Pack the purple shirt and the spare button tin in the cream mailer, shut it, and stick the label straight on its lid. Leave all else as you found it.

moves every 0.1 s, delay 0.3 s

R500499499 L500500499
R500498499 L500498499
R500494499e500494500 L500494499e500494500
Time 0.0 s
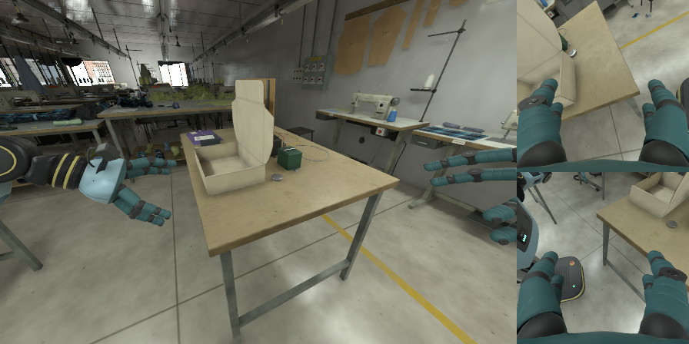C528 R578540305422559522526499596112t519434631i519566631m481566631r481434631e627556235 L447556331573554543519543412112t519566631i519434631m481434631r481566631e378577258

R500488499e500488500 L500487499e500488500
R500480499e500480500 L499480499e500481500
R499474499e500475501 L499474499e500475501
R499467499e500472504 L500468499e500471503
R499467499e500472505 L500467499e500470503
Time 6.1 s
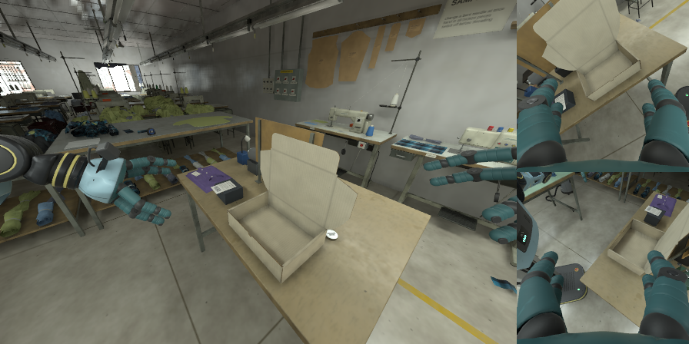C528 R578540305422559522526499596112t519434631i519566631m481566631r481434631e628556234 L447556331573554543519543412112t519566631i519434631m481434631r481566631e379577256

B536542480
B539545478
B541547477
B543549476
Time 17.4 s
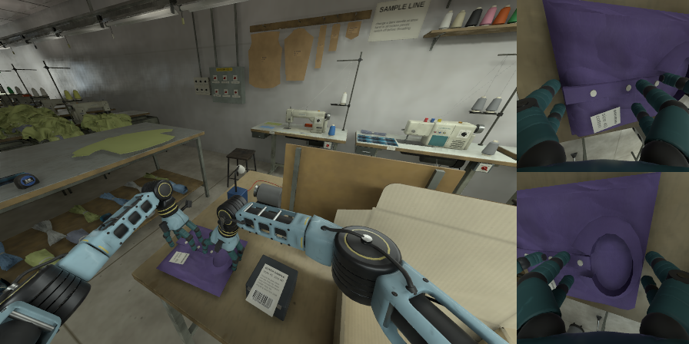C528 R468631347473596511589529465095t519450631i519561629m481562629r481450631e544568295 L435631358528596490589470467094t519550631i519439629m481439629r481550631e407586288

R517454494501496503500i500465499m500464499 L532456488499497498500i500536499m500536499e498483504
R531462492501493503500i500467498m500465498 L544464483499495498500i500534498e496484502
R542475489500491503500m500467498 L554475478499493497500m500533498e498492501
R549484487500490503500i500471498 L561485475499492497500
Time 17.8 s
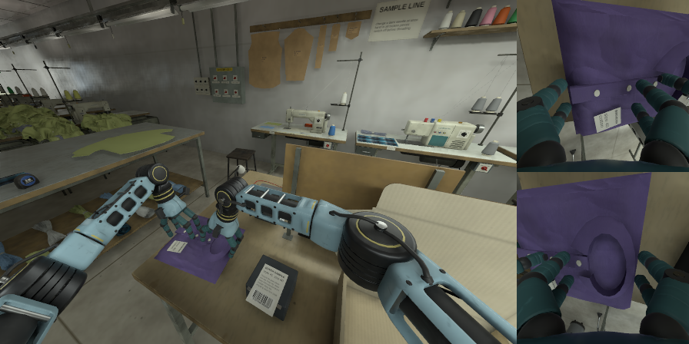C528 R469616347473596511589529466085t519450631i519552631m481552631r481450631e547560296 L436615358528595490590470467086t519550631i519448631m481448631r481550631e406581290

R553492487500490502500m500472498 L564493473499491497500m500528497
R554495487500490502500i500476498m500474498 L565496473499491497500i500525498
R555497486500490502500i500478498m500477498 L565497473499491497500i500523498m500523498
R555497486500489502500i500481499m500479498 L565497474499491497500i500520498m500521498
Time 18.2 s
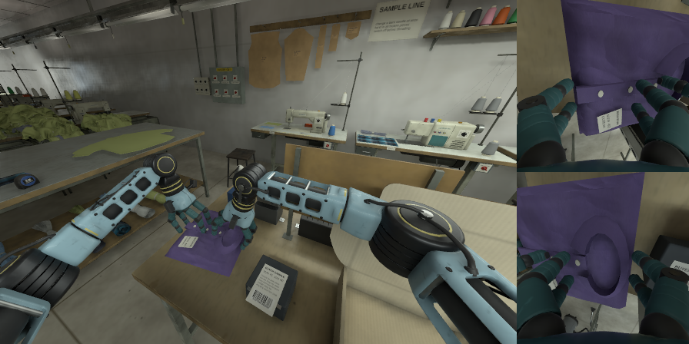C528 R482607344471595509592530473078t519450631i519544631m481545632r481450631e562556297 L449606353528596493592471474078t519550631i519455632m481455632r481550631e404577290

R555498485499489502500i500483499m500481498 L564497474499491497500i500518499m500518499
R554498486499490501500i500485499m500484499 L563497474500491497500i500515499m500516499
R549498487499491501500i500487500m500486499 L557498476500492497500i500513499m500514499
R541498489500492501500i500489500m500488500 L549498479500493498500i500511500m500511500e520502509
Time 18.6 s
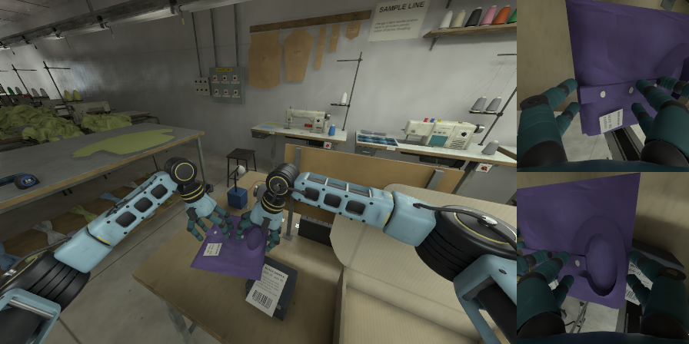C528 R500606340470595506594531483074t519450631i519541632m481541632r481450631e580557294 L468606345529596495594470484074t519550631i519459632m481459632r481550631e408580291

R526498492500494501500i500491500m500490500 L534498486i500509500m500509500e515500507
Ri500493500m500492500 Li500507500m500507500
R503499497i500495500m500493500 L509499496500499498500i500505500m500506500
Ri500496500m500495500 L504499498i500504500m500505500
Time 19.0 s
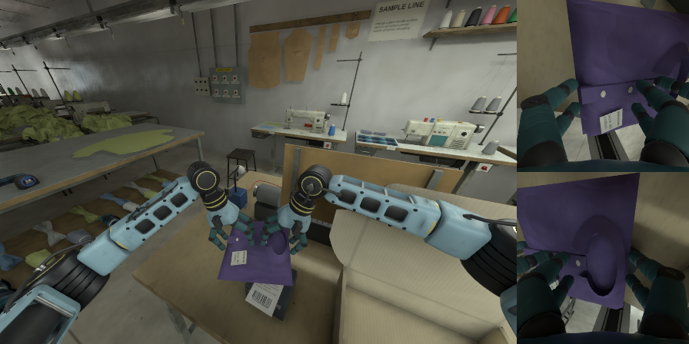C528 R517605336469595503595531493074t519450631i519540632m481540632r481450631e594558288 L485605338530595498595470494074t519550631i519460632m481460632r481550631e414583294

Ri500497500m500496500 Li500503500m500503500
Ri500499500m500497500 Li500502500m500502500
Ri500499500m500498500 Li500501500m500502500 B496500498
Ri500500499m500499500 Li500501500m500501500 B484499491
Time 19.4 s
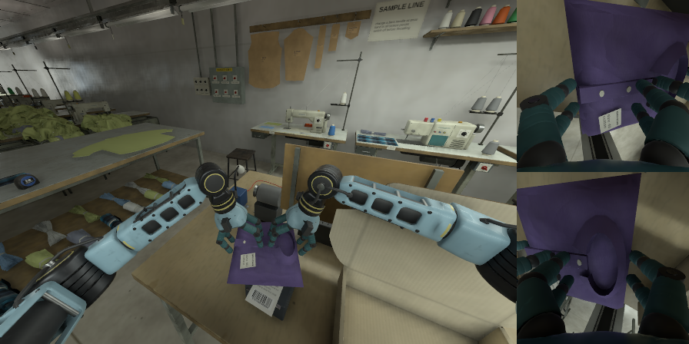C528 R521605336469595502595531496076t519450631i519542632m481542632r481450631e597558286 L489605337531595498595469496076t519550631i519458632m481458632r481550631e416582295

Ri500501500m500499500 Li500500499m500501500 B468498482
Rm500499500 Li500499500m500501500 B456498476
Ri500501500m500499500 Lm500501500 B453498474
Rm500499500 Lm500500499 B458498476
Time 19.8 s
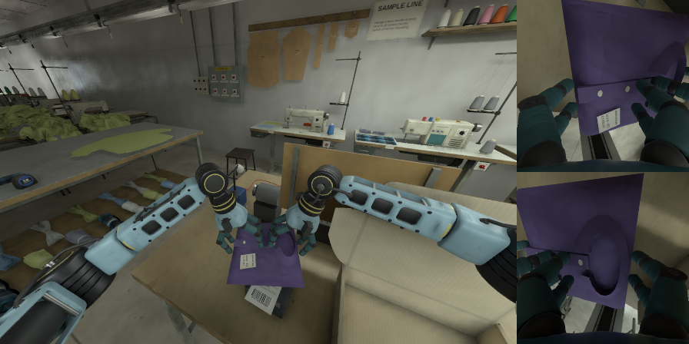C529 R521606335469595501595531496079t519450631i519545632m481545632r481450631e597558284 L490605336532595498595468496079t519550631i519455632m481455632r481550631e416582293

Rm500499500 Li500501500m500500499 B470499483
Ri500500499m500499500 Li500501500m500501500 B485499492
Ri500500499m500499500 Li500500499m500500501 B493494490
Ri500499500m500499500 Li500501500 B490483477
